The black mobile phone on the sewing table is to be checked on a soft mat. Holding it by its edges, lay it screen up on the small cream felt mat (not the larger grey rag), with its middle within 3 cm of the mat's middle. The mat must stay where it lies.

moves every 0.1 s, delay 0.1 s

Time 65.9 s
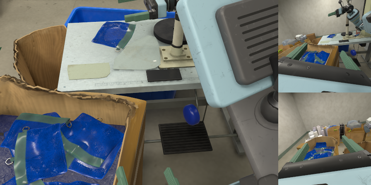C545 R480614452403508477477499597110e576666496 L498645330472508596588542522110e547703250

hold
R500501500 L500499500
Re502500499 L500495500e501492493
Re504498498 L500491500e503485489
Re506497498 L501488500e503481490
Re507497497 L501486500e503480491
R499502500e508496496 L500483500e503478492
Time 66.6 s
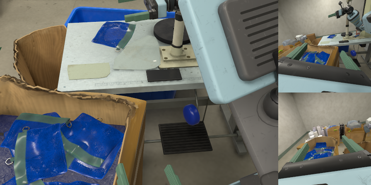C545 R480614452403508477477499597110e578665495 L498640330472508596588542522110e548695245

Re508495496 L499481500e503476493
R500501500e509495495 L500481500e503476494
Re508495495 L500481500e503477494
Re508495495 L500483500e503478494
R500500500e507495496 L500484500e503480495
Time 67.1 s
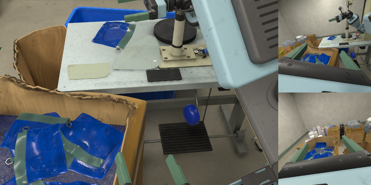C545 R480614452403508477477499597110e583662492 L498630330472508596588542522110e549682242

Re505495497 L500487500e502484496
R500499500e504496498 L499491499e502487496
Re502498499 L499495499e502491496
L500498500e501495496
hold
